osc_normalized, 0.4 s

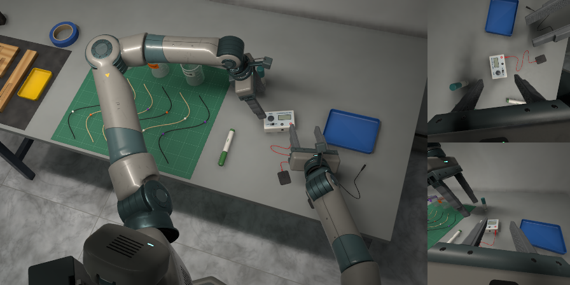R 540 426 143, 10 91 -41, 94 -22 -26, 64. L 445 563 142, 25 -6 -97, -23 -97 0, 89. Camera 308 -286 1451, -2 50 -87, 97 -21 -15

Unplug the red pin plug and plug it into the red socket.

done
